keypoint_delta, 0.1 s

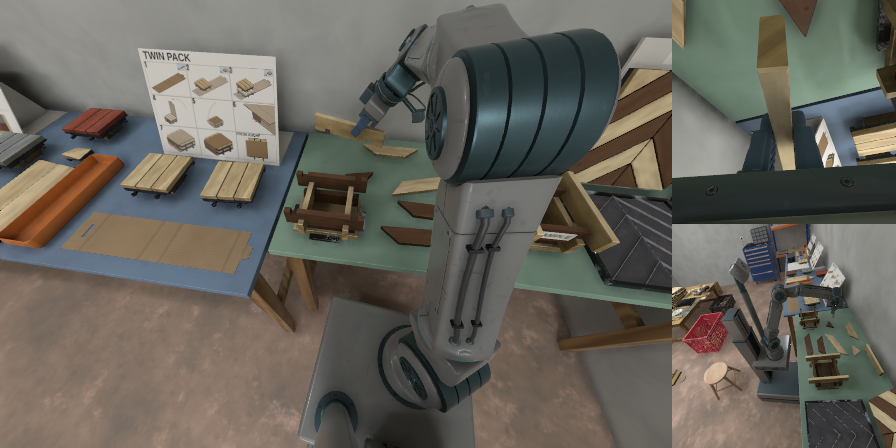R 59 364 562, -47 85 22, -42 1 -91, 14. Base. Camera 1320, 0 83 56, 100 0 0

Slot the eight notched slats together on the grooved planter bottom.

R493480462508499504514499532 B500500500
